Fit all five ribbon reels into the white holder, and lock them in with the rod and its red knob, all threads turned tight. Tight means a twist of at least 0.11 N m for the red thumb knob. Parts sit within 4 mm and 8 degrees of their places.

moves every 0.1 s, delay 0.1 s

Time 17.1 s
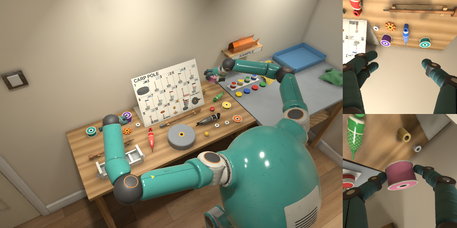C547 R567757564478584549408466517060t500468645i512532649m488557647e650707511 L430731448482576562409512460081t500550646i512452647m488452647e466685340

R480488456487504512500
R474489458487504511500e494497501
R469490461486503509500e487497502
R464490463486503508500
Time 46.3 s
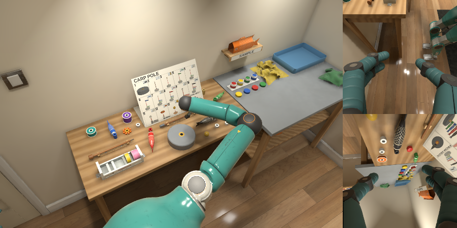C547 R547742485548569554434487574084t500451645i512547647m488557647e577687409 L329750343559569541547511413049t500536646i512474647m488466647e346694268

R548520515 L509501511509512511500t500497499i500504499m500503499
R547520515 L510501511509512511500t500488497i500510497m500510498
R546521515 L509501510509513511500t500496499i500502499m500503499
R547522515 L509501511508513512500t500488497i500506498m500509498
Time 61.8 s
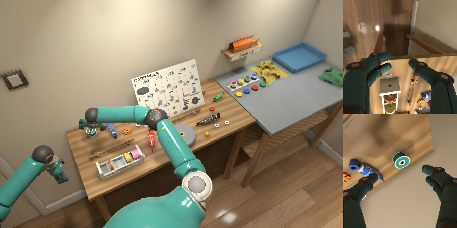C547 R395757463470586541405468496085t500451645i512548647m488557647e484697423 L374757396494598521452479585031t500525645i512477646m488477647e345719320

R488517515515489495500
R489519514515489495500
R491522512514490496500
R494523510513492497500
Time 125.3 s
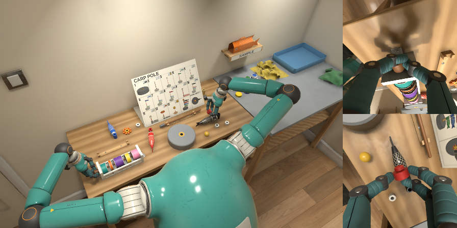C547 R554762496479597510483487598017t500482645i512521647m488510644e628687451 L404776411532594515479492598002t500512645i512506641m488480646e385714328

R455500472503499502500t500512496i500483494m500498499e487536526
R454500471503499502500m500497499e479540530
R456502471503500502500i500482494
R454502471503500503500m500499500
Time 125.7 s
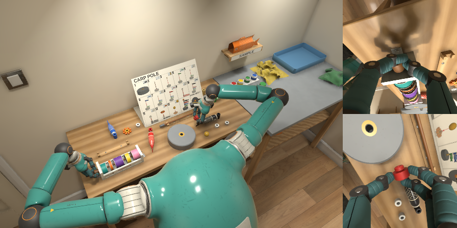C547 R534761483476596514483482597016t500482645i512521647m488508643e622702462 L404776411532594515479492598002t500512645i512506641m488480646e385714328

R454502472503500503500t500510496i500484495
R455503472504500502500i500485495m500501500
R455504471504499502500t500509497
R454505471503499502500t500508497
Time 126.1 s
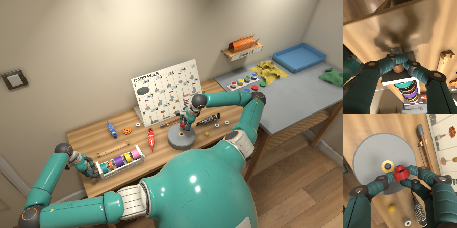C547 R514762471473594519483476596015t500482645i512521647m488508643e603718475 L404776411532594514479492598002t500512645i512506641m488480646e385714328

R454506471503500502500i500484495m500501501
R455506471504500502500t500509497
R454507471504499503500t500510497e436513501
R455508472503499503500
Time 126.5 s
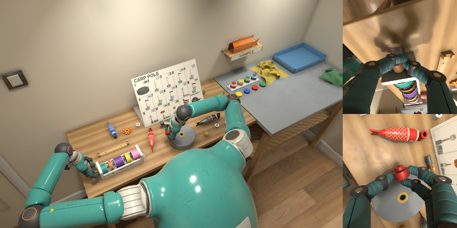C547 R494764458470592524483470594016t500482645i512521647m488509644e575729481 L404776411532594514479492598002t500512645i512506641m488480646e385714328

R457510473503500502500e444503494
R460513474503500502500t500508497i500486496e449497493
R467515479503499502500m500501500e461501491
R476517485502499502500t500507498i500487496
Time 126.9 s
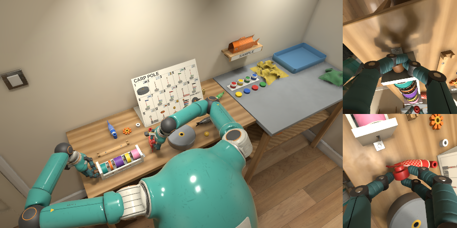C547 R476769446467590529484465592016t500482645i512521647m488509644e550730479 L404776411532594514479492598002t500512645i512506641m488480646e385714328

R486516491t500506498m500502500
R494515495i500488496
R498509499i500486496
Rt500507497
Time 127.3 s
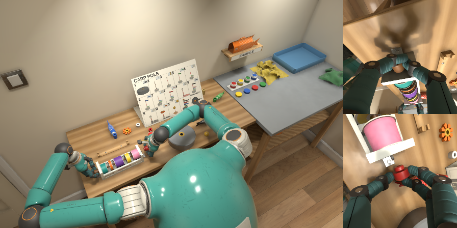C547 R468776442466589530484463591018t500481646i512521647m488511644e542734476 L404776411532594515479492598002t500512645i512506641m488480646e385714328

Rt500508497i500485495m500499500
Rt500509497
R500500499501500500500t500511496m500497499
R499500498502498499500
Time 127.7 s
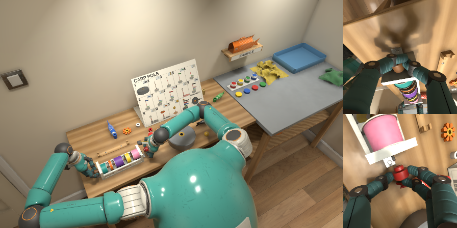C547 R468777442465589530484463591017t500481645i512521647m488510644e543735476 L404776411532594515479492597002t500512645i512506641m488480646e385714328

R498501496502497499500i500485495m500499500
R497501496501498499500t500510497
R497500497500499499500
R496499498498500498500t500509497i500486495
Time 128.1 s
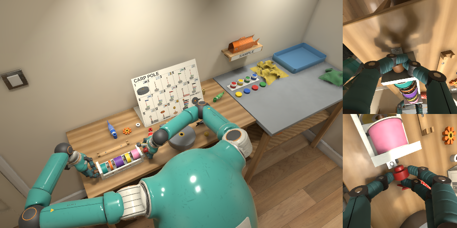C547 R467777440466589531480461590017t500481645i512521647m488509644e541735475 L404776411532594515479492597002t500512645i512506641m488480646e385714328

R496499499495500497500t500508497i500487495m500501500
R496499499491500495500i500488496
R496499500487500493500t500507498m500502501
R496499500485500492500i500487496e500497501
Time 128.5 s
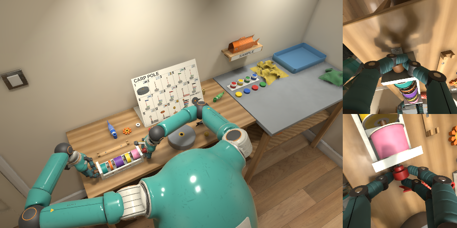C547 R466777440471593522478471593017t500481645i512521647m488510644e539735474 L404776411532594515479492597002t500512645i512506641m488480646e385714328

R497499500484500491500t500508497i500486495m500500501
R497498501484500491500
R498499501484500491500i500487496m500500499
R499499501483500491500
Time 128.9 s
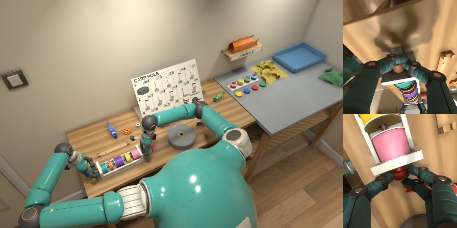C547 R465776440485599499476497597017t500481645i512521647m488510645e539734474 L404776411532594515479492598002t500512645i512506641m488480646e385714328

R499500501483500491500t500507498i500488497m500501500
R499500501484500491500t500508497i500486495m500500501
R499500501485500492500t500509497i500484495m500499500
R499500500491500495500
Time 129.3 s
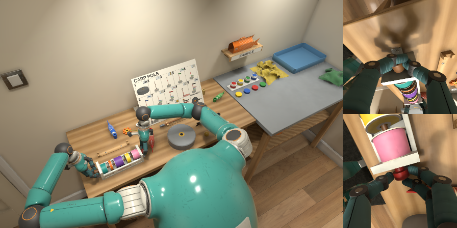C547 R464776440498597475478524595017t500482645i512521647m488511645e537735473 L404776411532594514479492598002t500512645i512506641m488480646e385714328

Rt500508497i500486495
Rt500507498
Rt500506498i500487496m500501500
Rt500505499i500490497
Rt500502499i500496499m500501500
R500500499501500502500t500499500i500501500
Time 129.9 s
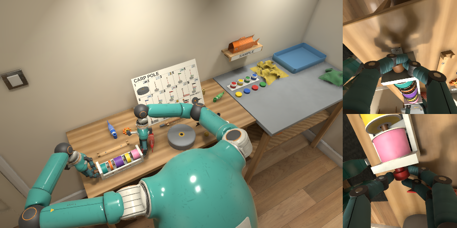C547 R464776440501595470479530593017t500482645i512522647m488510644e536736473 L404776411532594514479492598002t500512645i512506641m488480646e385714328

R501500499502500503500t500498500i500502500m500502500
R501501500502500503500t500496500i500502500m500503500
R501501500504500507500t500495500i500503500m500504500
R502501500506501511500t500493500i500506499m500512501
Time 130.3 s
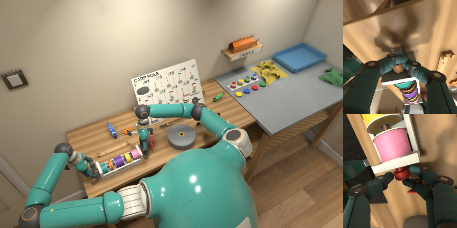C547 R464776440498596471478528594022t500480645i512525648m488512644e537736473 L404776411532594515479492598002t500512645i512506641m488480646e385714328

R503501500507501513500i500504499m500512502
R502502500506501513500i500500499
R502501500506501513500i500498500m500505501
R502501501506501512500
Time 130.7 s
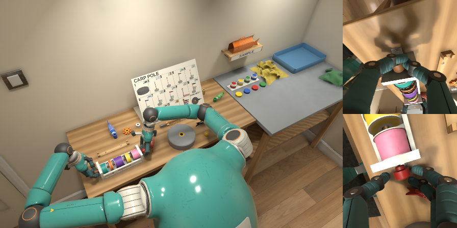C547 R465777440480596480475515596036t500473645i512529647m488524646e545739475 L404776411532594515479492597002t500512645i512506641m488480646e385714328

R501501500504501507500
R500500500i500499500m500501500
hold
R500500500500500500500
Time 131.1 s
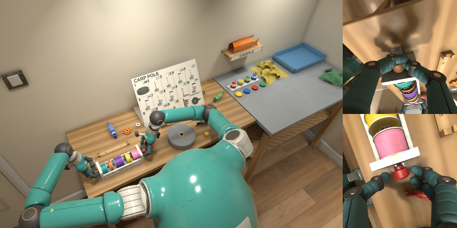C547 R465777440469594486475506597037t500473645i512527647m488526646e550741475 L404776411532594515479492597002t500512645i512506641m488480646e385714328

R500501500
R498506504500500501500
R495511509e503501500
R493513510
R494509508
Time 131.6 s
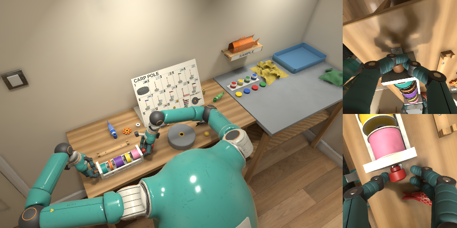C547 R464779442468594486475506597037t500473645i512527647m488526646e551742475 L404776411532594515479492597002t500512645i512506641m488480646e385714328

R499497503
R503484499
R501476501500500501500t500504499
R499475502t500505499
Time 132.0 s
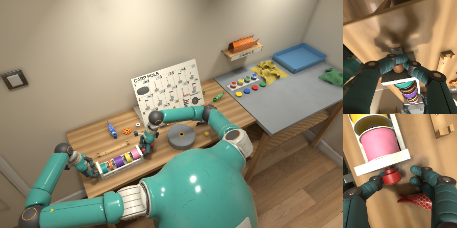C547 R463780443469594486475506597040t500469646i512527647m488526646e551741476 L404776411532594515479492597002t500512645i512506641m488480646e385714328

R506483490t500507499
R514496476t500506499
R510510482t500501500 Lt500480490i500506497m500526489
R501519497t500499500 Lt500479489m500526488
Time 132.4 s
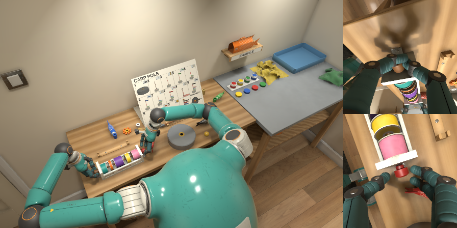C547 R466772439468594486475506597035t500474645i512527647m488526646e551739476 L404776411532594514479492598002t500512645i512506641m488480646e385714328

R500524499t500498500 Lt500478489i500507496m500527488
R500524496i500496499
R492515509i500494499
R485503525
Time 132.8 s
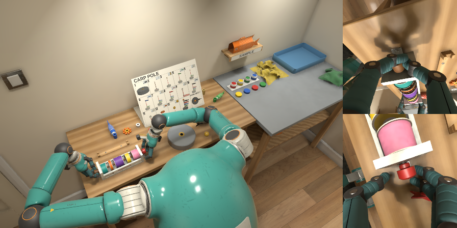C547 R466781437468594486475506597038t500473645i512529647m488526646e552744475 L404776411532594514479492598002t500512645i512506641m488480646e385714328

R491490519i500499500
R500481503e498486505
R501475501i500501500
R500475503t500504499
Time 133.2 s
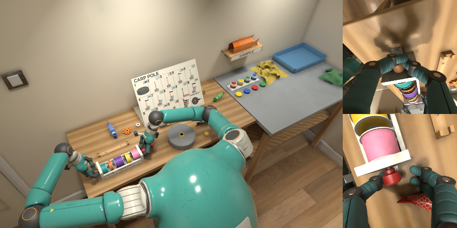C547 R463779443468594485475506597040t500469646i512525646m488526646e551741475 L404776411532594515479492597002t500512645i512506641m488480646e385714328

R507485490t500506499
R514497475
R510510482t500501500
R501519497
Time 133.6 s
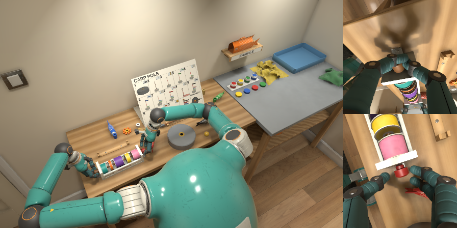C547 R466772439468594486475506597036t500473645i512526646m488526646e551739476 L404776411532594514479492598002t500512645i512506641m488480646e385714328

R500525499i500498500
R500525496t500499500
R492514510i500494500
R486503525
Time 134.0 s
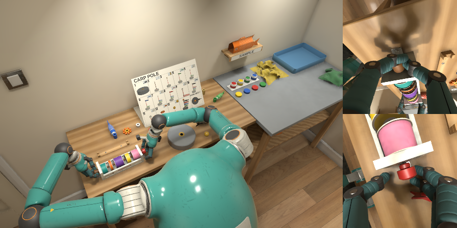C547 R466781437468594486475506597037t500473645i512529647m488526646e552744475 L404776411532594514479492598002t500512645i512506641m488480646e385714328

R491490518i500499500
R500481503
R501475501t500502500i500501500
R499475503t500504500
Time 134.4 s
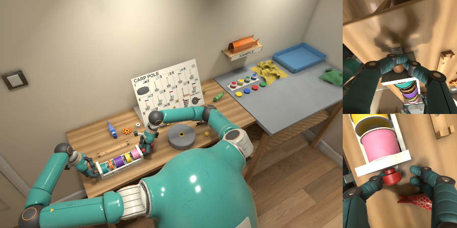C547 R463779443468594485475506597040t500469646i512526647m488526646e551741475 L404776411532594515479492597002t500512645i512506641m488480646e385714328

R506484490t500506499
R514497476e502500501
R511511482t500501500
R502519497t500499500
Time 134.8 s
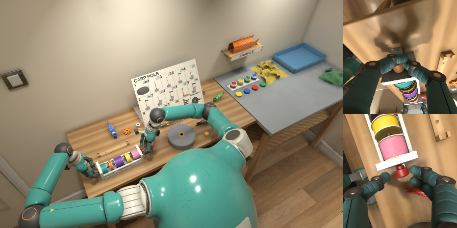C547 R466772438468594486475506597036t500473645i512526647m488526646e550739476 L404776411532594515479492597002t500512645i512506641m488480646e385714328

R500525499 Lt500477488i500507495
R500525496
R492514510i500494499
R485503525
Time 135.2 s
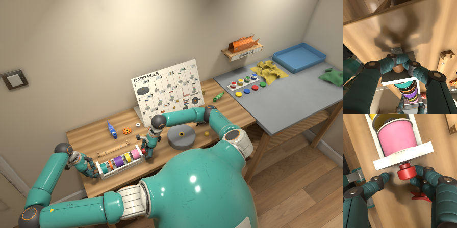C547 R466781437468594486475506597038t500473645i512529647m488526646e552743475 L404776411532594514479492598002t500512645i512507641m488480646e385714328

R491491518i500499500
R501481503
R501474502i500501500
R499475503t500504499
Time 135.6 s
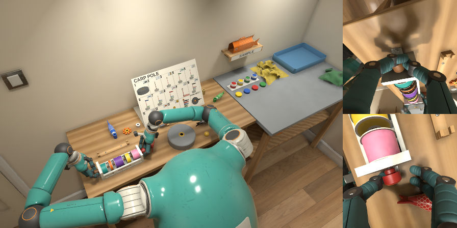C547 R463779443468594485475506597040t500469646i512526647m488526646e551741475 L404776411532594515479492597002t500512645i512507641m488480646e385714328

R506485490t500506499
R514497475t500505499e502500501
R511510482t500501500
R502519498
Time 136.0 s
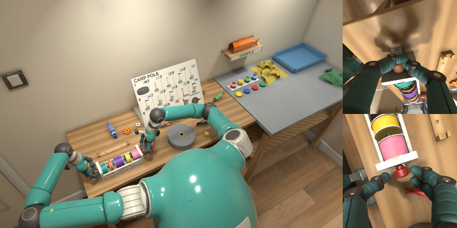C547 R465772438468594486475506597036t500473645i512526647m488526646e550738477 L404776411532594515479492597002t500512645i512507641m488480646e385714328

R500525499t500499500
R500525496i500496500
R492514509
R485503525i500496499
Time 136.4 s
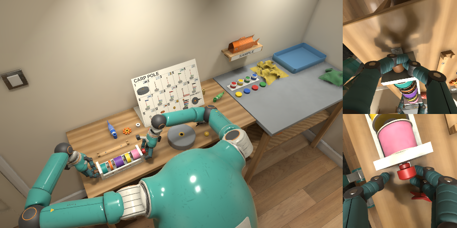C547 R466781437468594486475506597038t500473645i512529647m488526646e552743475 L404776411532594514479492598002t500512645i512507641m488480646e385714328

R491490519i500499500
R500481503
R501475501i500501500
R500475503t500504499
